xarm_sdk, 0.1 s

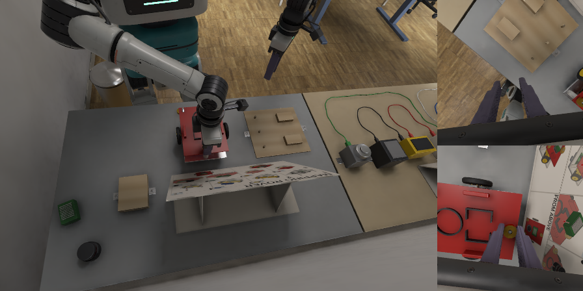R 523 17 112, 0 0 -100, 98 -21 0, 25. L 340 330 183, 0 0 -100, 62 -78 0, 38. Base. Camera 813 -123 736, -40 25 -88, 37 93 10
right.set_servo_cartesian([522.8, 17.5, 112.4, 179.9, 0.0, 77.7])
right.set_gripper_position(167)
left.set_servo_cartesian([339.5, 330.5, 183.3, -179.8, -0.2, 38.5])
left.set_gripper_position(254)
base.move(0.0, 0.0, 0.0)

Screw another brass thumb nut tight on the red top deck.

right.set_servo_cartesian([523.0, 17.5, 112.6, 180.0, 0.0, 76.7])
right.set_gripper_position(1)
left.set_servo_cartesian([339.7, 330.5, 183.3, -179.8, -0.2, 38.5])
